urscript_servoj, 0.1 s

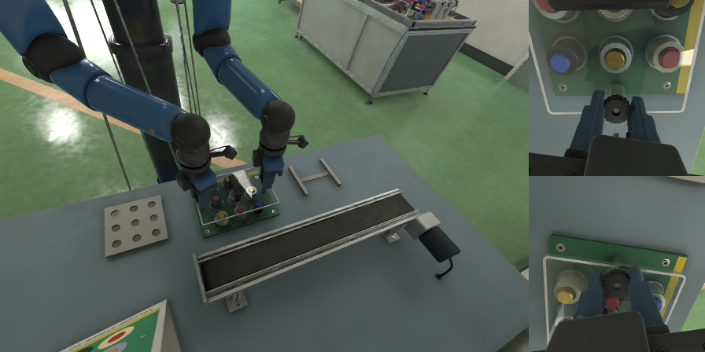R joints -51 11 76 0 -88 113, 347 110 72, 0 0 -100, -89 -46 0, 26. L joints 19 -15 105 0 -90 -114, 323 299 72, 0 0 -100, -100 8 0, 26. Torso joints 831. Base. Camera 729 117 614, -59 26 -76, 27 96 12
servoj([-0.8832, 0.1944, 1.3333, 0.0015, -1.5312, 1.9760]) # right
rq_move(184) # right
servoj([0.3336, -0.2671, 1.8288, 0.0029, -1.5632, -1.9831]) # left
rq_move(184) # left
set_torso([0.831])
set_base([0.000, 0.000, 0.0000])

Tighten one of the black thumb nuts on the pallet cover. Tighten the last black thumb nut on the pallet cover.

servoj([-0.8828, 0.1951, 1.3342, -0.0056, -1.5303, 2.4474]) # right
rq_move(200) # right
servoj([0.3350, -0.2685, 1.8317, 0.0015, -1.5660, -2.4554]) # left
rq_move(202) # left
set_base([0.000, 0.000, 0.0001])
